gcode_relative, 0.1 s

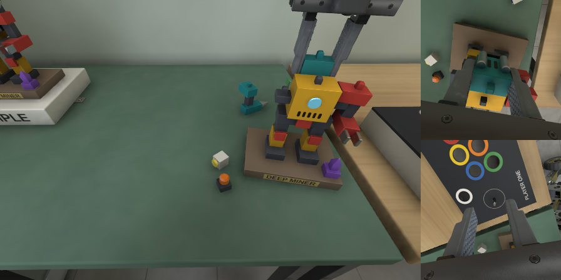R 400 -420 262, 0 0 -100, -100 5 0, 36. L 428 -102 166, 0 0 -100, -5 -100 0, 39. Base. Head 8 45. Camera 121 11 297, 70 10 -70, 14 -99 0

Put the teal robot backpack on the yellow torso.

T2 G91 G1 X-0.1 Y-0.2 Z-2.2 A0.0 B0.0 C0.0 S27.1
